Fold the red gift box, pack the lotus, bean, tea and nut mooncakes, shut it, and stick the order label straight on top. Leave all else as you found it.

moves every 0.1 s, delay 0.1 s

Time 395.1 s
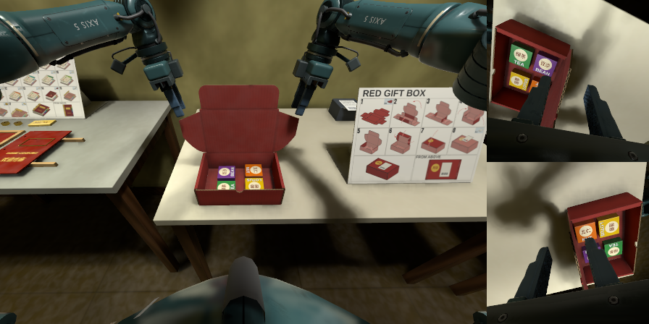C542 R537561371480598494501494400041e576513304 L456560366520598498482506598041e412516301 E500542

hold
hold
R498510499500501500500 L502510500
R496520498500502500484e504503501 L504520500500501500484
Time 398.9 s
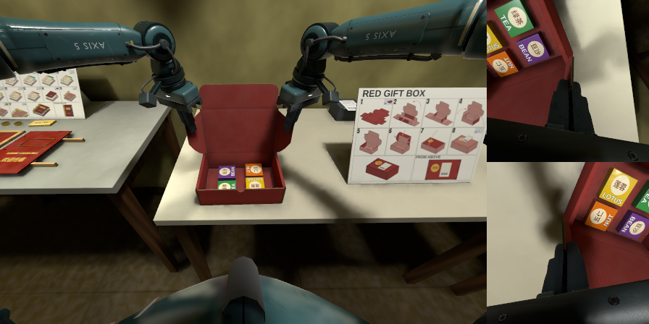C542 R530571361489599511416496446002e583503297 L464570359510599512412503548002e408511297 E500542

R491499496500518499500e495499501 L508498496499483501500
R491499497500519499500 L509499497499483500500
R491499497501519499500 L509499498500483500500
R490499498501518499500 L509499498500483500500
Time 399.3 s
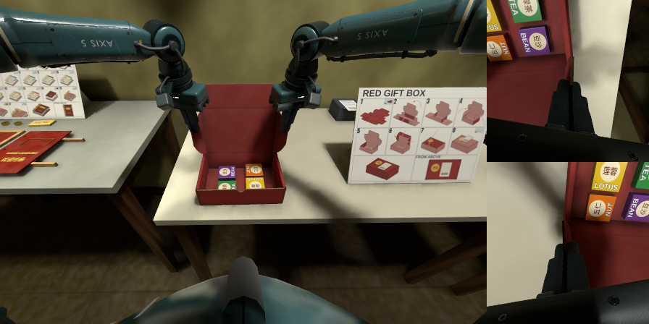C542 R528571359494599513404498472002e580501297 L466570357505599514403501524002e411508297 E500542

R490499499501518499500e489497502 L509499498500483500500
R490499499500518499500e491501503 L510499499499483500500
R491500498501517500500e492499502 L510499498500484500500
R492502494506513500500e498492495 L508501494505489500500
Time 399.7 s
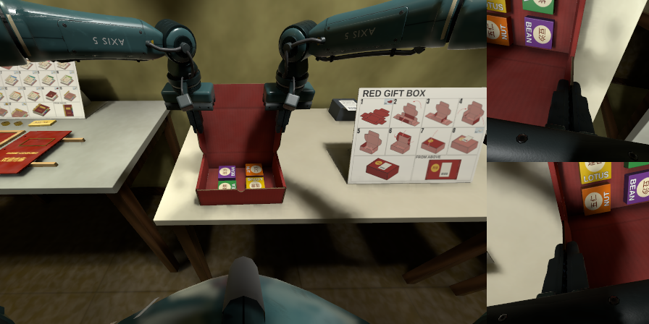C542 R525571359500599514400500499002e576500298 L469570357499599515400499497002e416506297 E500542

R494504490512507500500e508490491 L506503489511494499500
R496506486516502500500e515490488 L505506485515498499500
R497508484518499500500e516492488 L504508484517500499500
R497510483520499500500e516497491 L503509483519501500500
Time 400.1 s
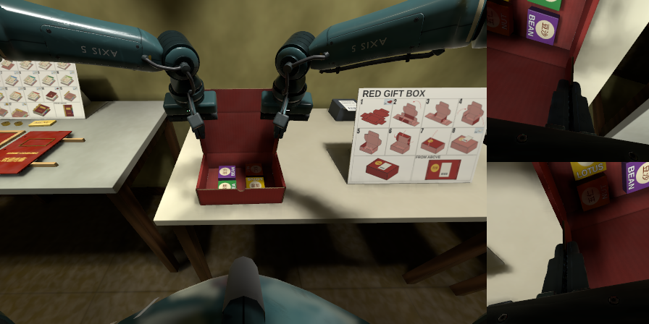C542 R524574354501594535400499507002e581496293 L470573352497593535400500490002e411501292 E500542

R497511484520499500500e514503496 L503511483519502500500
R497513485519498499500e509505500 L503513484518502500500e494500496
R497514486519498499500e505511505 L503514485518502500500e494508503
R497515487520498499500e500513509 L503516486518502500500e496515508
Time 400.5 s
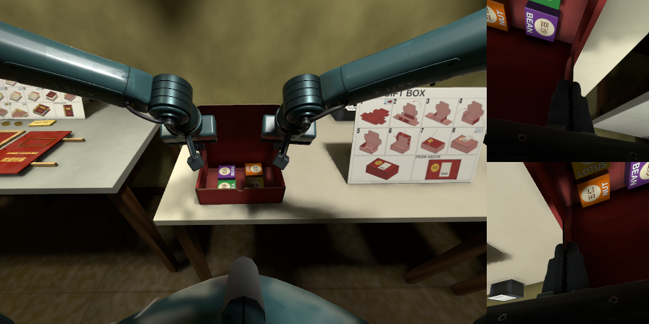C542 R524579347501580560400496506002e586499293 L470578345496580560400502491002e409500290 E500542

R497516489520499499500 L503517487518502500500e497522513
R497517490520499499500 L503517489517502500500e502525516
R497516491518499499500 L504515491515502500500
R497510494512499499500 L504511493509502500500
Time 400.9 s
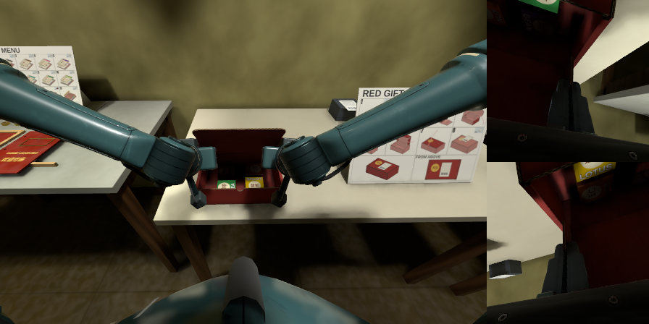C542 R524586342501561580400494505002e583505298 L470584341496560580400505492002e410509296 E500542

R497504498 L504505496504502500514
hold
hold
R498500501500499498500
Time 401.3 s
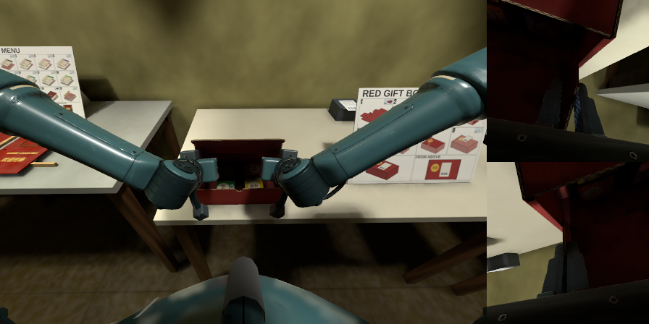C542 R524587342500557582400494505002e581507299 L471585340497557582400505493017e411511298 E500542

L500499499
R499500501 L500494490499501499500
L499488482498501498503
L497487482496501495500
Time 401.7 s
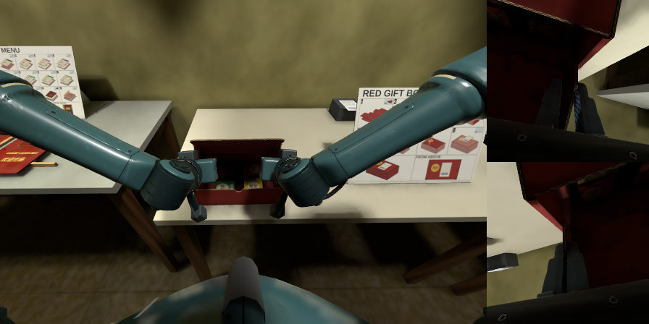C542 R523587341499558582400494503002e582507299 L470583336499558581400506494020e409509296 E500542

L494490487494502491505e472494479
L490495493492502488500e459504474
L488499497490502486505e451520471
L487501500489503484500e450528467
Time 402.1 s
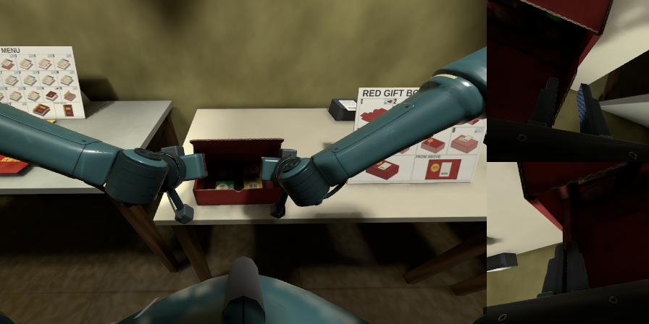C542 R523586342499558582400495503002e582506299 L467580332511566574403522495030e393512286 E500542

L486501500489503484505e456529465
L486500500489503484500e465526465
L487500499489503485505e472519466
L488499500490502485500e477517469
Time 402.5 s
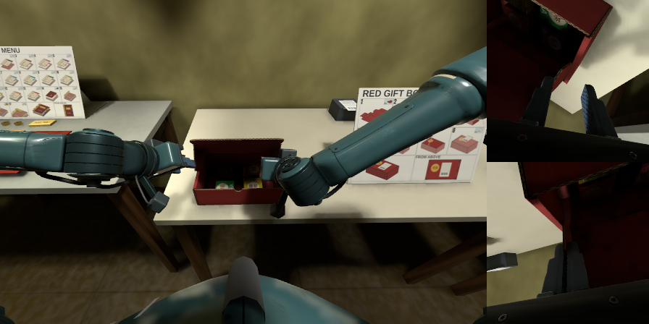C542 R523586342500558582400495503002e582506299 L462580332530573561410543494040e377522271 E500542

L488499499490502484505e481520471
L489498499489503484500e485519475
L491497499489503485500e489514480
L495496500490503485500e493509486
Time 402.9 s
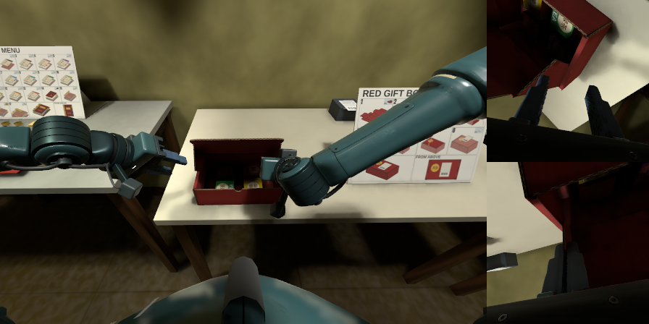C542 R523587342500558582400495503002e581507299 L457580331549572548422561488045e371530260 E500542

L498495499490503484500
L500494499489502484500
L502492499489502484500
L505492499489503485500
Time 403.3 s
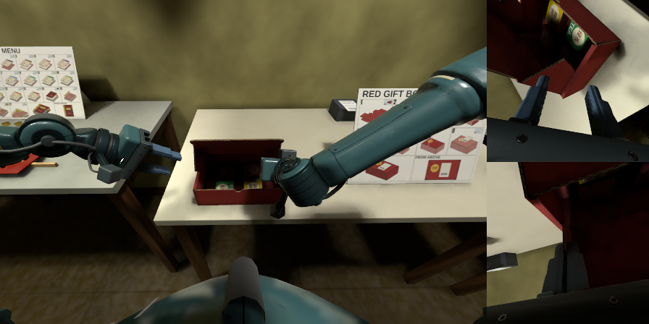C542 R523587342500558582400495503002e581507300 L457577331567565536437575480045e369533257 E500542

L505491499489503484500
L505491499489503484500
L504491499489503484500
L505491499489503484500
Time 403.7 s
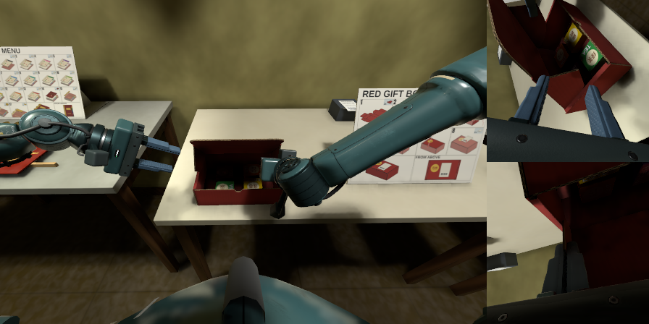C542 R523587342500558582400495503002e581507300 L459573331582553523455584470045e369536259 E500542

L505490500489503484500
L504490500489503484500
L504490500489503484500
L503490499490502484500
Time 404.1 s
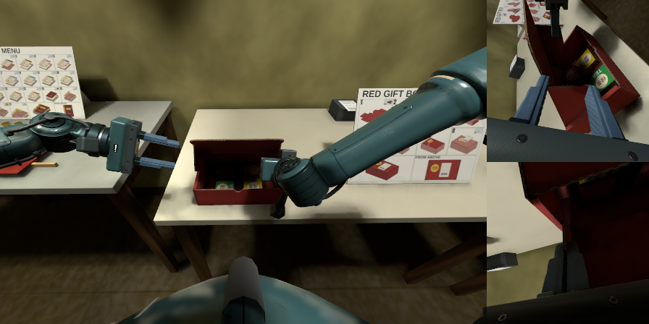C542 R523587342500558582400495503002e581507300 L461569330593535512473586457045e370539261 E500542

L503490499489502484500
L503490500489503484500
L504489500489503485500
L503489500489503484500
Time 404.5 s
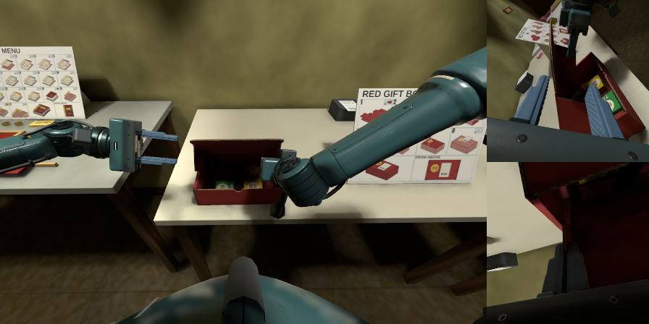C542 R523587342500558582400495503002e581507300 L462564330599514504491583444045e371542264 E500542

L502490500490502485500
L501494501494501491500e502502505
L500498500498501497500e501497503
hold
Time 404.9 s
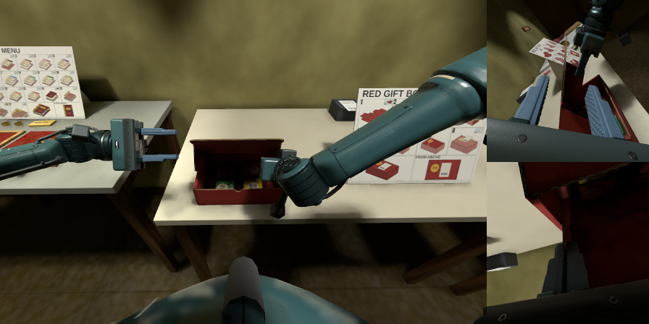C542 R523587342500558582400495503002e581507299 L463561331600500501501577437045e372543266 E500542

hold
L512499501497500500500
L524499502494499500481
L529499502
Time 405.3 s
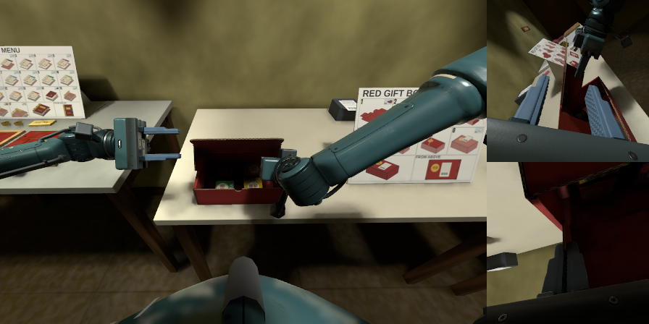C542 R523586342500558582400495503002e581506299 L468561331600500501501575433039e373543269 E500542

L525500501
L515500500
L505500500
hold
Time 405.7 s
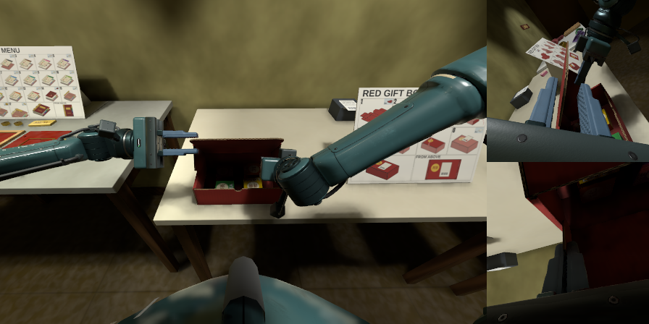C542 R523586342500558582400495503002e581506299 L474560331600500502501574433026e375543272 E500542

hold
L500501500499500500475
hold
hold
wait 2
